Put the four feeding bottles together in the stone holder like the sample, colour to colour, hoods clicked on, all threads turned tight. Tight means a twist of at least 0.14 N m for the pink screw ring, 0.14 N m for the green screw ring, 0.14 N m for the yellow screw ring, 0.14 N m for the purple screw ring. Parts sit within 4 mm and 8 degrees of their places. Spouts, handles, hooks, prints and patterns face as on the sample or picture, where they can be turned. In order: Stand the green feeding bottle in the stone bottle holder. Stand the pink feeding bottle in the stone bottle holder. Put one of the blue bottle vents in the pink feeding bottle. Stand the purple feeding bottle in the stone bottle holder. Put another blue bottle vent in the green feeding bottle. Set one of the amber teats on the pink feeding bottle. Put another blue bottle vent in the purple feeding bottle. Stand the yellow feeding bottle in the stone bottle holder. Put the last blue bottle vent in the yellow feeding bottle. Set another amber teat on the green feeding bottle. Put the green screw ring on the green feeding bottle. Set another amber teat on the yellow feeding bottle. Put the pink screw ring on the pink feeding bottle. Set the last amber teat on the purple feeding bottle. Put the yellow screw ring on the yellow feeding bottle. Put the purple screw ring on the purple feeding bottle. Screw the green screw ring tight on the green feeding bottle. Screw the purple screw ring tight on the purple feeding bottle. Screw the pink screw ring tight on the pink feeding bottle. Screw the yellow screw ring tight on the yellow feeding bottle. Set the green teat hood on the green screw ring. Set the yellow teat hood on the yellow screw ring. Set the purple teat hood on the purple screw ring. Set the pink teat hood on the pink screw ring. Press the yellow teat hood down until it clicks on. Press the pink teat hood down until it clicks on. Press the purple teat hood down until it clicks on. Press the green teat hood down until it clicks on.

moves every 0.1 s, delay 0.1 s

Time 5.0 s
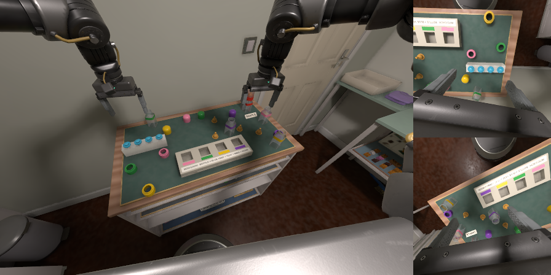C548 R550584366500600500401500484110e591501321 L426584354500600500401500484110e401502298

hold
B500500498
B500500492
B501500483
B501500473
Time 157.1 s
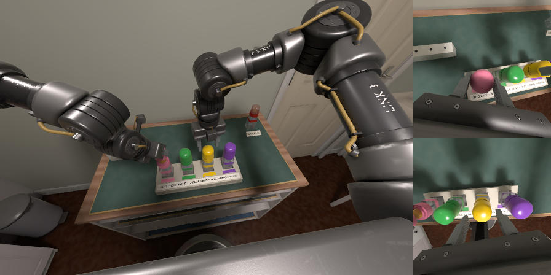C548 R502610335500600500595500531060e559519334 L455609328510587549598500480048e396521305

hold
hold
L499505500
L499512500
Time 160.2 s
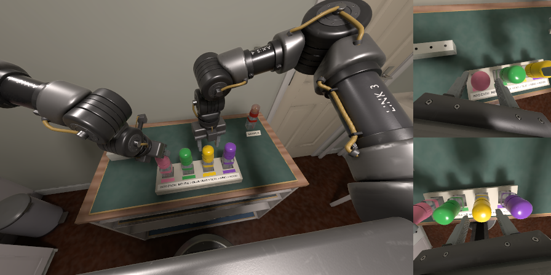C548 R502610335500600500595500531060e559519334 L455608328507591541598500483060e396519304

L499498498470490504500
L499507498471491503500
L499512498478493502500
L500510497486495501500
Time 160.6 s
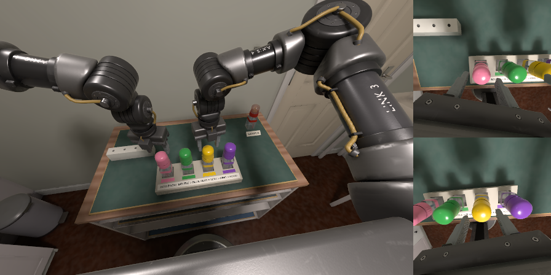C548 R502610335500600500595500531060e559519334 L455609327501600506600500495060e399519306

L500506498
L500503498497499500500
hold
hold
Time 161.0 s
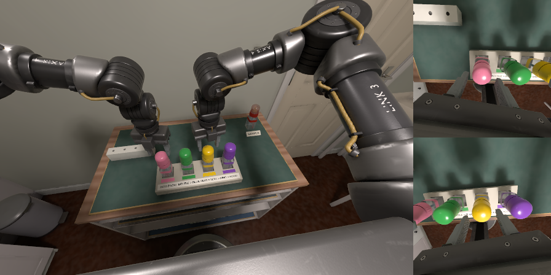C548 R502610335500600500595500531060e559519334 L455610327500600500600500497060e400521307

R500500500499500500461 L500500500501500500461
R500500500
L500499500
hold
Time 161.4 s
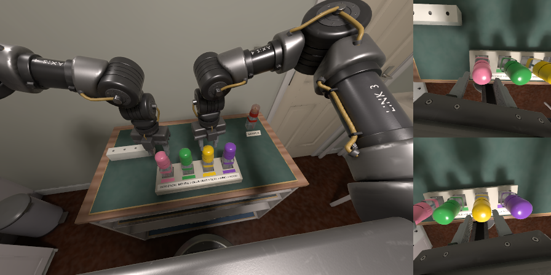C548 R502610335500600499595500531031e559519334 L455610327500600500600500497040e400521307

hold
hold
hold
R500502500 L500502500e503498500
R500504500 L500504500
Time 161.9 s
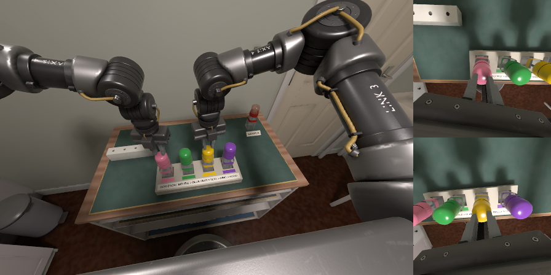C548 R502610335500600499595500531021e559519334 L455610327500600500600500497021e400520307

R500507500 L500507500
R500510500 L500511500
R500513500 L500513500
R501516500 L499516500
